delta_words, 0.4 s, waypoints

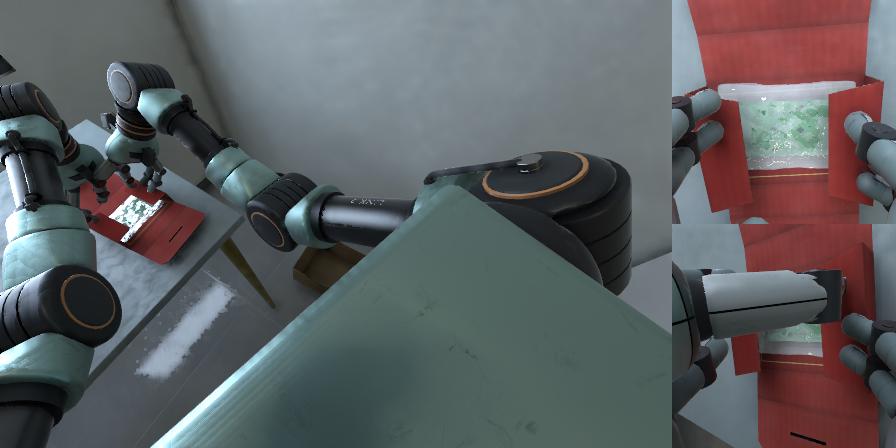R -436 478 359, -52 80 -29, 40 52 75, 75, tips 0 -47 146, 12 46 147, -12 46 147. L -487 502 353, -15 99 6, 53 3 85, 82, tips 0 50 146, 12 -49 147, -12 -50 147. Base. Camera 1336, 0 87 50, 100 0 0

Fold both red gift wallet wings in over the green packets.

R right 3 up 5 away 1 open 1t500500500i500499500m500502500 L down 1 tipaway 0 close 1t500499500i500500500m500500499 B500500500
